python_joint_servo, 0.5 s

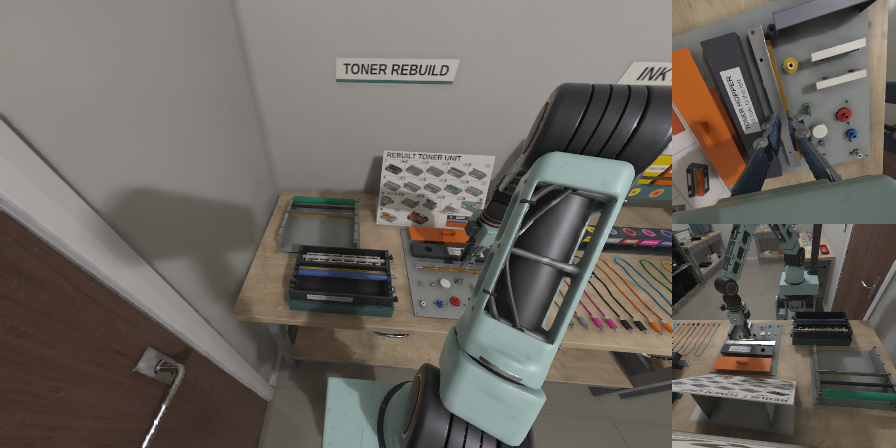R joints 23 37 -8 99 7 45 -124, 477 -250 956, 0 0 -100, -100 0 0, 14. Torso joints 422. Base. Camera 1 141 1561, 71 6 -70, 8 -100 0
arm.servo_j([0.404, 0.654, -0.139, 1.722, 0.120, 0.777, -2.172])
arm.gripper.move(0.014)
torso.move(0.422)
base.move(0.000, 0.000, 0.000)

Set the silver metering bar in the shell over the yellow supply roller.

arm.servo_j([0.415, 0.713, -0.124, 1.736, 0.125, 0.702, -2.175])
